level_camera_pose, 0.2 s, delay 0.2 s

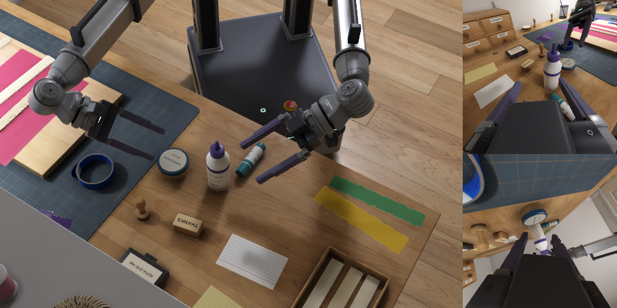R -182 1030 766, 84 53 -10, 37 -42 83, 50. L 31 1016 708, -83 47 -29, -34 -3 94, 80. Camera 1116, -1 81 58, 100 2 0
R454758441584553490537458583050 L508754427417547471466497594080

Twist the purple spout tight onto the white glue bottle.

L515752426416543466461497592080
